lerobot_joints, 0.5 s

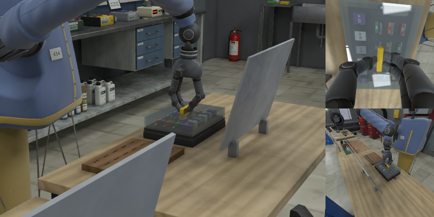R joints 119 20 -113 117 -66 20 22, 626 13 100, -3 1 -100, -96 27 3, 9, tips 0 -16 176, 15 16 177, -15 16 177. Torso joints 600. Base. Camera 1025 -1823 624, -25 93 -27, 97 26 1
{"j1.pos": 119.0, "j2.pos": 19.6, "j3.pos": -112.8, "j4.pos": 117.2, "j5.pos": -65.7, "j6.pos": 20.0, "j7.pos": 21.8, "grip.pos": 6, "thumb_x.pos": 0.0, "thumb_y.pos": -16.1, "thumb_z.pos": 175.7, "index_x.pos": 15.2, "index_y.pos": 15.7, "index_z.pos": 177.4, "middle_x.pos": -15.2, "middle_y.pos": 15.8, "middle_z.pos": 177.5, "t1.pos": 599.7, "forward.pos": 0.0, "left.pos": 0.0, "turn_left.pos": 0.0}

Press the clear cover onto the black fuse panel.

{"j1.pos": 118.7, "j2.pos": 19.4, "j3.pos": -113.7, "j4.pos": 117.2, "j5.pos": -64.8, "j6.pos": 19.4, "j7.pos": 21.9, "grip.pos": 0, "thumb_x.pos": 0.0, "thumb_y.pos": 10.1, "thumb_z.pos": 161.9, "index_x.pos": 15.2, "index_y.pos": -6.3, "index_z.pos": 168.3, "middle_x.pos": -15.2, "middle_y.pos": -6.2, "middle_z.pos": 168.3, "t1.pos": 598.0, "forward.pos": 0.0, "left.pos": 0.0, "turn_left.pos": 0.0}
